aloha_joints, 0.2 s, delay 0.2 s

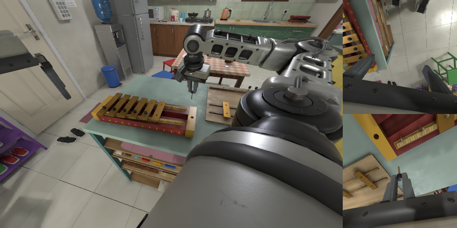R joints 84 99 -76 124 80 -100 102, 300 -467 146, 5 -26 -96, 98 20 0, 12. L joints 117 8 -93 77 -64 97 -109, 428 -21 275, 0 0 -100, 0 100 0, 110. Torso joints 383. Base. Head -51 44. Camera 92 -63 429, 45 -55 -70, -77 -63 0
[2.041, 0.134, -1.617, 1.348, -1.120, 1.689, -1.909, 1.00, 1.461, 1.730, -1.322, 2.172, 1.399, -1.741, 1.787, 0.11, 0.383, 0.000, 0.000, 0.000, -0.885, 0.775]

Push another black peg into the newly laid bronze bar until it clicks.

[2.041, 0.134, -1.616, 1.349, -1.120, 1.689, -1.909, 1.00, 1.460, 1.415, -1.259, 2.210, 1.446, -1.884, 2.106, 0.00, 0.383, 0.000, 0.000, 0.000, -0.885, 0.775]
